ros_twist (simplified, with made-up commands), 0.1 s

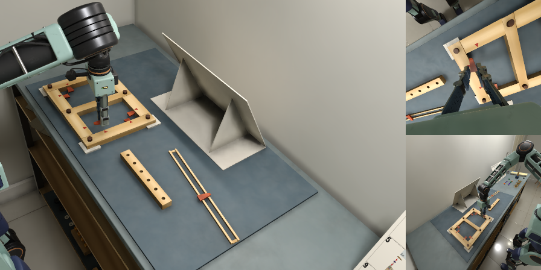R 446 102 79, 0 0 -100, 19 98 0, 20. Base. Camera 11 -841 974, 50 54 -68, 79 -61 10

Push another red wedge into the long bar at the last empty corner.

twist: {linear: {x: -0.019, y: 0.085, z: -0.102}, angular: {x: -0.02, y: -0.04, z: 0.45}}
gripper: {position: 0.019}
cmd_vel: {linear: {x: 0.000, y: 0.000}, angular: {z: 0.00}}
